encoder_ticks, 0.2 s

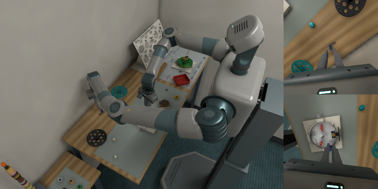R joints 83 18 -109 112 -105 73 25, 480 -22 62, 0 0 -100, 95 -30 0, 10. L joints 69 8 -70 44 63 -86 2, 777 105 50, 0 0 -100, 53 85 0, 23. Torso joints 835. Base. Camera 85 754 1139, 33 -59 -73, -87 -49 -1
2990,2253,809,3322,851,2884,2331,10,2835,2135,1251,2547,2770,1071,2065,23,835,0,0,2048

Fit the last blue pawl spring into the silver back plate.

2963,2228,820,3294,838,2894,2460,0,2835,2134,1251,2547,2770,1071,2066,23,835,0,0,2048
